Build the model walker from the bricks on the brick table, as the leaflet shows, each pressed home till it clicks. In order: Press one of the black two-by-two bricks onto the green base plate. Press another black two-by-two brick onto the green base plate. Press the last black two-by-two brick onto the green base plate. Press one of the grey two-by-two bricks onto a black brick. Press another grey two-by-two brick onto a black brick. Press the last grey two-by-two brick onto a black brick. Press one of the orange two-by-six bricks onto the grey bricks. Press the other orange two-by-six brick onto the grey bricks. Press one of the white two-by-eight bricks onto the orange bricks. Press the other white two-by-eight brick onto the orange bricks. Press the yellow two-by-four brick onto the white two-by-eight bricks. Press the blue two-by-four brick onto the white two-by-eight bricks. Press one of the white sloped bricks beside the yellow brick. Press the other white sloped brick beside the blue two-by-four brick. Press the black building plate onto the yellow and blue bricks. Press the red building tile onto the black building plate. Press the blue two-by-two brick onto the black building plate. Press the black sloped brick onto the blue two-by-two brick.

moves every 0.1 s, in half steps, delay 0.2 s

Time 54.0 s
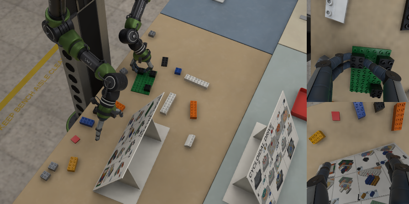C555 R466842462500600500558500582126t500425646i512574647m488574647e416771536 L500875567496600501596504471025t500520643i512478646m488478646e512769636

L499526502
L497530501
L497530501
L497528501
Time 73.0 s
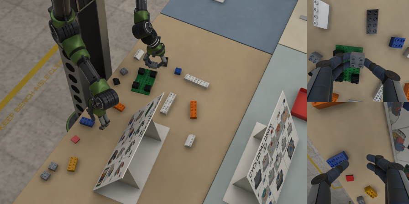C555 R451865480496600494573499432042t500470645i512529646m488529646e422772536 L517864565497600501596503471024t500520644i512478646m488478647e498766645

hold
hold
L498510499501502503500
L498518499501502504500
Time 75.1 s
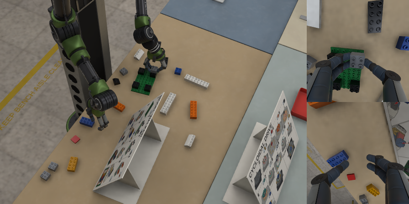C555 R450865480495600494571499430042t500470645i512529646m488529646e422772536 L517871565495600502595505470024t500520643i512478646m488478646e497768642

hold
R491500489497514501500t500495500i500505500m500505500 L499502502t500484494i500514496m500514496
R483500477495532502500 L499500502t500499500i500501500m500501500
R469498460492554504500 Lt500501500i500499500m500499500
R459496448490572505500 L500496500t500502500i500498500m500498500
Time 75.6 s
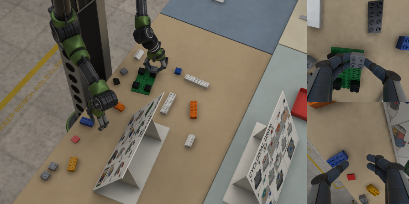C555 R450865479495600493570499429043t500469645i512529646m488529646e423772536 L517871565495600502595506470025t500520644i512478646m488478646e497768642

R447496437487588506500 L498478499t500503500i500497500m500497500
R439496430487600506500i500501500m500501500 L500456500500498500500t500508501i500492500m500492500
R434494422487606506500 L512446508499478502500t500511501i500491500m500491500
R431494419488608504500 L525448519501452503500
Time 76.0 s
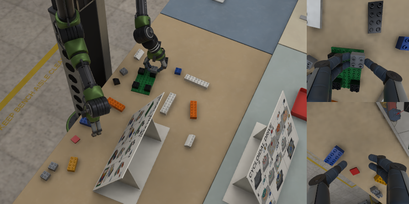C555 R444865472490599491541496409051t500465645i512533646m488533646e428773534 L517870565495600502595506470031t500523644i512475647m488475647e497768642

R429494418489608502500 L540458531503424503500
R427494418487608500500 L550468538503408503500
R425492417486608497500 L559474544504398501500t500501500
R423492416487608495500 L564474547505396498500
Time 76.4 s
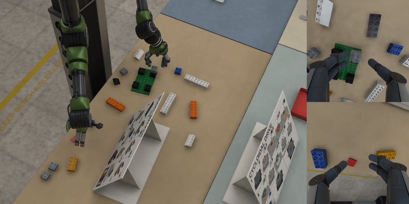C555 R433864459483598493482489402051t500465645i512534646m488534646e434774525 L520862568493600501599507490049t500533645i512467647m488467647e493766645

R422492418487608494500 L566474548506396496500
R422492418488608492500 L565476550506398494500
R422494418486608491500 L561480549507404492500t500501501
R422494420487608489500 L556484545507414492500
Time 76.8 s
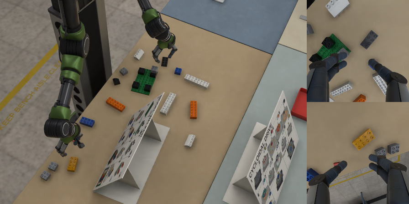C555 R421863445482598497429485431051t500465645i512534646m488534646e434775514 L530858575493600498589507546051t500534645i512466647m488466647e484767639

R425494423489608488500 L550486538505428491500
R427494428491604484500 L541490533504440493500
R437494438491598484500 L532492524504456495500
R444494449493588485500 L521494518503468497500
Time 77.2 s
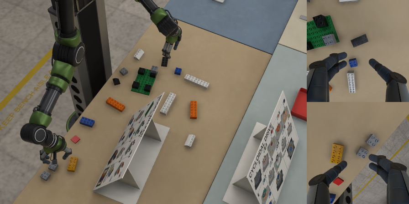C555 R409862432487599501402487485051t500465645i512534646m488534646e429774504 L539855582497600499556503583052t500535646i512466647m488466647e480769631

R456502462494574485500 L513496511
R466512471496556488500
R479522482496536492500
R490524492
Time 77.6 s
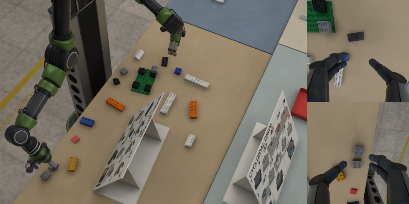C555 R399862422496600502407496537051t500465645i512534646m488534646e423772498 L543853585500600500537500593052t500535646i512466647m488466647e479770627

R498518499498506499500 L499500502
hold
hold
R499500502
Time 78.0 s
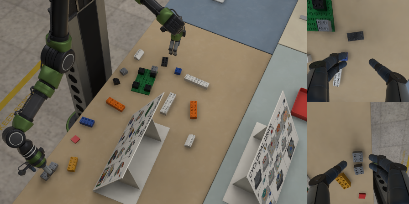C555 R397866420500600501414500551051t500465645i512534646m488534646e421771495 L544853585500600500536500593052t500535646i512466647m488466647e479770626

hold
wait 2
R501516503
R503534503
R502548505498500499500
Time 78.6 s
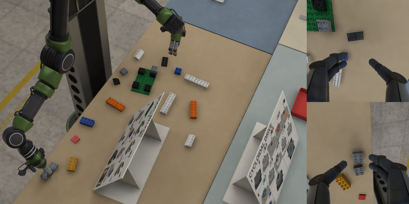C555 R397866420500600500414500551051t500465645i512534646m488534646e421771495 L544853585500600500536500593052t500535646i512466647m488466647e479770627

R501548503
R499540502
R501530503
hold
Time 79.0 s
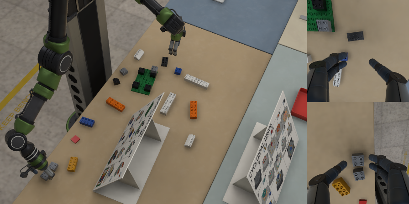C555 R397872420500600500414500551051t500465645i512534646m488534646e419770491 L544853585500600500536500593052t500535646i512466647m488466647e479770627

R501508503
hold
hold
hold
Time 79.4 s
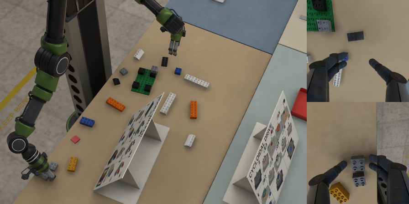C555 R397876420500600500414501551051t500465645i512534646m488534646e417768488 L544853585500600500536500593052t500535646i512466647m488466647e479770627

Rt500504500i500496500m500496500
R499500502t500512500i500488500m500488500
hold
R499500502t500512500i500488500m500488500
Rt500511500i500488500m500488500
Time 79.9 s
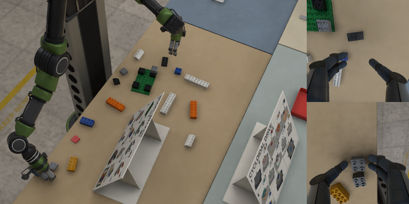C555 R397877420500600500414501551043t500470645i512530646m488530647e417768488 L544853585500600500536500593052t500535646i512466647m488466647e479770627

R499494502t500508497i500495498m500495498
R501474503500498500500t500520491i500486494m500486494
R505450504499492502500t500531483i500477489m500477489
R523442519502462507500i500475489m500475489
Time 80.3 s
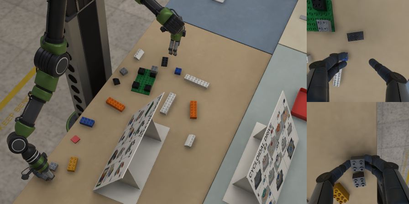C555 R397877420500600499414501551027t500477646i512522647m488522648e417768488 L544853585500600500536500593052t500535646i512466647m488466647e479770627

R544450538504430512500t500530485i500473489m500473489
R563464556507400515500
R574474568509384516500
R582480575509376516500t500529486
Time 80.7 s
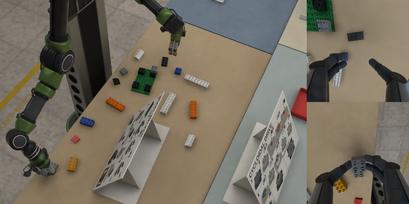C555 R400869422497600500407498536025t500480644i512522646m488522646e422771495 L543853585500600500536500593052t500535646i512466647m488466647e479770627

R588484581510374514500
R591488586511374512500
R594490589511374510500
R593494591510374508500
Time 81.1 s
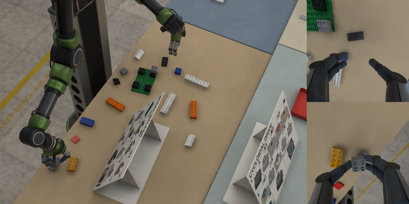C555 R412865433488599499405488471025t500480644i512522646m488522646e429774503 L544853585500600500536500593052t500535646i512466647m488466647e479770627

R593496593511374506500
R590498595511374504500
R588498594510374501500
R586498593511374498500
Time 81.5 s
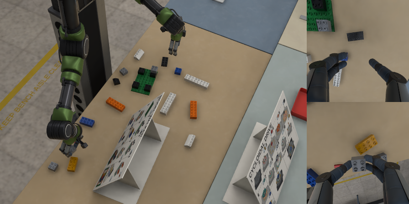C555 R427864448484599494449487415025t500480644i512522646m488522646e434775516 L544853585500600500536500593052t500535646i512466647m488466647e479770627

R585498591510374495500
R581498589511374493500
R578498588513374492500
R576496587515374488500
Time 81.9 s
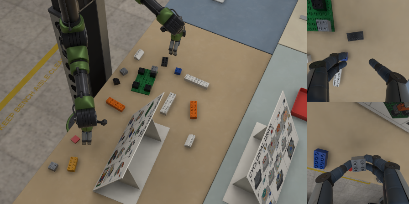C555 R442864462490599490517492402025t500480644i512522646m488522646e432774528 L544853585500600500536500593052t500535646i512466647m488466647e479770627

R574496585517374487500
R573496584517376487500
R573494582517376487500
R571494582516376484500
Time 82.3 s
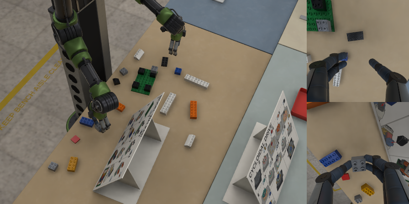C555 R455863477501600494577496436025t500480644i512522646m488522646e423773534 L544853585500600500536500593052t500535646i512466647m488466647e479770627

R571492582517376482500
R571492582517374482500
R571492582514374484500
R571492582514374484500
